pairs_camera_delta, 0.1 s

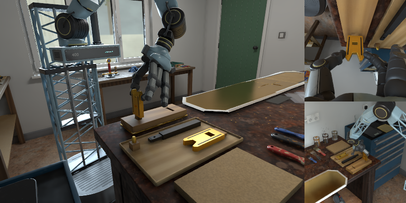R -43 -32 650, -44 89 -5, 57 24 -79, 49, tips 0 -39 175, 30 108 170, 0 34 178, -30 97 176. Camera 1203, -4 -95 -32

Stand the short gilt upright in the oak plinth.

position x=+0 y=+5 z=+2 rotation rx=+0.0 ry=+0.0 rz=-0.1 grip=-15 thumb thumb_x=+0 thumb_y=+22 thumb_z=-5 index index_x=+0 index_y=+1 index_z=-1 middle middle_x=+0 middle_y=-34 middle_z=-12 ring ring_x=+0 ring_y=+0 ring_z=+0
